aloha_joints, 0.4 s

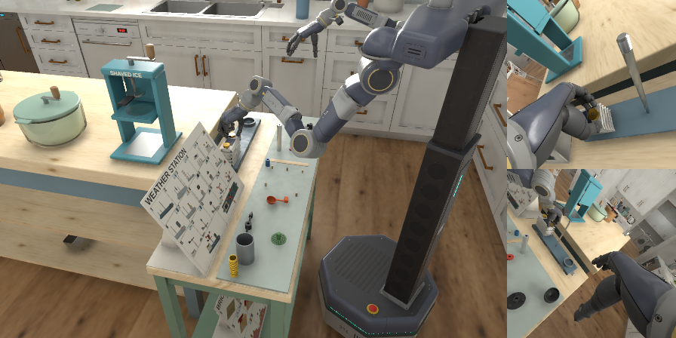R joints 41 74 -64 81 86 -68 -22, 584 -116 1118, 10 14 -99, 57 80 17, 96, tips 15 -12 123, 21 106 124, 4 106 125, -13 107 122, -28 104 102. L joints 36 39 -48 78 -2 -82 56, 589 316 916, 1 -1 -100, -72 -70 0, 29, tips 16 -25 124, 24 -69 125, 6 -69 125, -10 -42 60, -22 -41 54. Torso joints 657. Base. Camera -356 1167 1705, 56 -57 -61, -73 -69 -2
[0.620, 0.677, -0.846, 1.358, -0.028, -1.439, 0.978, 0.30, 0.016, -0.025, 0.124, 0.024, -0.069, 0.125, 0.006, -0.069, 0.125, -0.010, -0.042, 0.060, -0.022, -0.041, 0.054, 0.708, 1.289, -1.121, 1.416, 1.496, -1.182, -0.389, 1.00, 0.015, -0.012, 0.123, 0.021, 0.106, 0.124, 0.004, 0.106, 0.125, -0.013, 0.107, 0.122, -0.028, 0.104, 0.102, 0.657, 0.000, 0.000, 0.000]

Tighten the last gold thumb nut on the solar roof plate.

[0.257, 0.891, -0.640, 0.899, -0.154, -1.828, 1.762, 0.31, 0.016, -0.025, 0.124, 0.024, -0.069, 0.125, 0.006, -0.069, 0.125, -0.010, -0.041, 0.065, -0.022, -0.040, 0.057, 0.709, 1.288, -1.122, 1.417, 1.495, -1.181, -0.389, 1.00, 0.015, -0.012, 0.123, 0.021, 0.106, 0.124, 0.004, 0.106, 0.125, -0.013, 0.107, 0.122, -0.028, 0.104, 0.102, 0.658, 0.000, 0.000, 0.000]
